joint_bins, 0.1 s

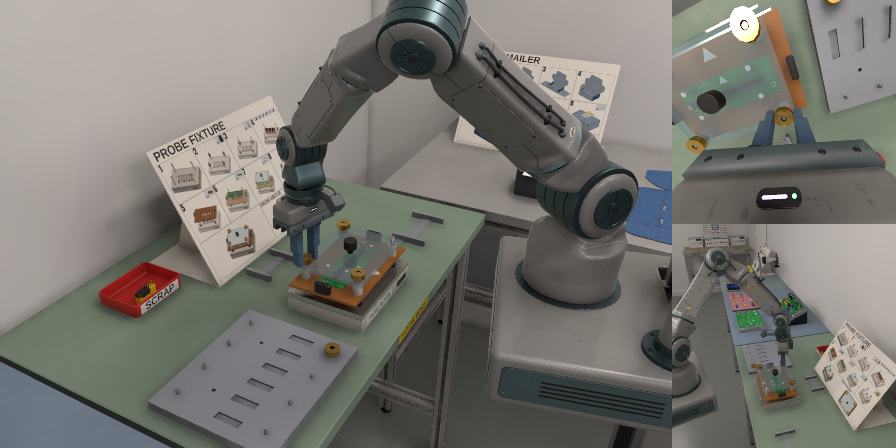R joints -35 44 -49 115 48 45 166, 517 -19 110, 0 0 -100, 48 88 0, 27. Torso joints 610. Base. Camera 203 920 725, 23 -84 -48, -96 -26 0

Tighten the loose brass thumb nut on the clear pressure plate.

128 127 128 129 129 127 127 97 128 128 128 128
